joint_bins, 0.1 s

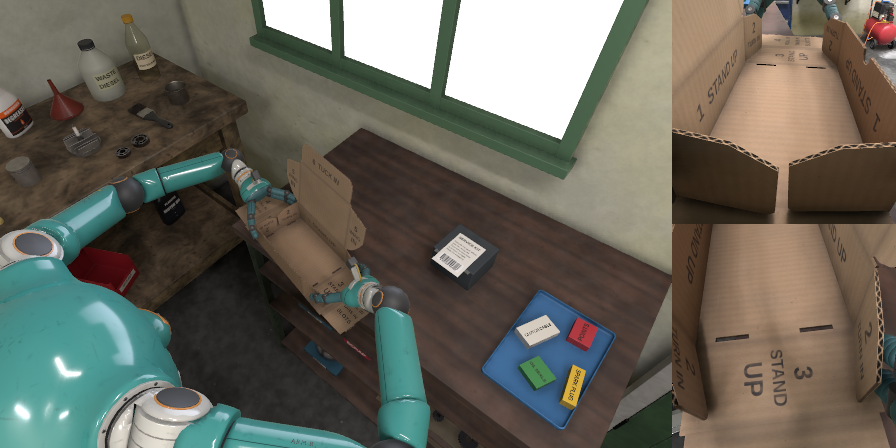R joints 68 80 -49 105 120 -44 40, 532 -169 865, 21 75 -63, 96 -28 -1, 117, tips 0 -73 145, 12 62 149, -12 61 149. L joints 78 49 -46 59 140 -78 -1, 585 94 866, -16 -94 -31, -98 17 -1, 126, tips 0 80 143, 12 -78 144, -12 -77 145. Torso joints 395. Base. Camera 111 -556 1735, 48 45 -75, 64 -76 -4

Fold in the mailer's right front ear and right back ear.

128 128 127 129 127 130 130 171 128 132 130 128 123 127 128 124 127 128 128 128 128 128 128 128 254 128 128 128 128 128 128 128 128 128 128 128 128 128
